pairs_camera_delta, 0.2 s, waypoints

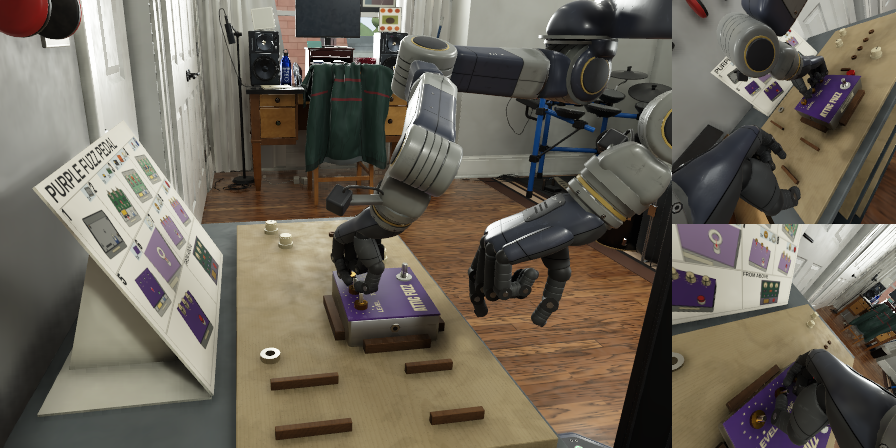R 29 95 752, 0 95 32, -54 -27 80, 5, tips 19 34 106, 17 65 111, 7 44 74, -9 40 66, -21 39 60. L 187 91 559, -3 94 35, 97 12 -23, 28, tips 15 -17 124, 15 -76 125, 6 -43 74, -10 -40 66, -21 -39 59. Base. Camera 405, 1 -94 -34

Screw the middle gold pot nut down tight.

R: position x=-2 y=-2 z=+0 rotation rx=+0.3 ry=-21.1 rz=-7.7 grip=+11 thumb thumb_x=-1 thumb_y=-8 thumb_z=+3 index index_x=+0 index_y=+4 index_z=-1 middle middle_x=+0 middle_y=+0 middle_z=+0 ring ring_x=+0 ring_y=+0 ring_z=+0 little little_x=+0 little_y=+0 little_z=+0 | L: position x=-1 y=+0 z=+0 rotation rx=-0.1 ry=+0.0 rz=+0.0 grip=-1 thumb thumb_x=+0 thumb_y=-1 thumb_z=+0 middle middle_x=+0 middle_y=+0 middle_z=+0 ring ring_x=+0 ring_y=+0 ring_z=+0 little little_x=+0 little_y=+0 little_z=+0 | base forward=+0 left=+0 turn_left=+0.0
